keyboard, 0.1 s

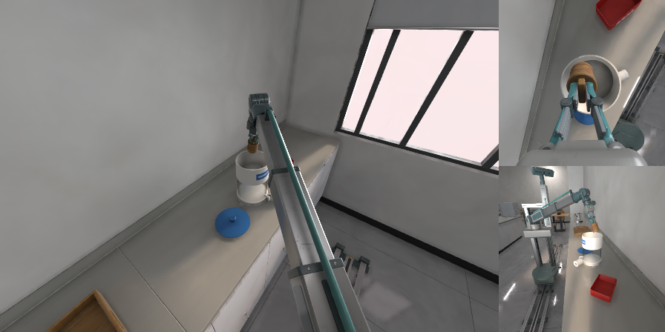R 22 456 806, -6 92 38, 95 17 -26, 11. Base. Camera 833, 0 61 79, 100 0 0

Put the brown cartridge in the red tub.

> x11 B 19 0 0.0
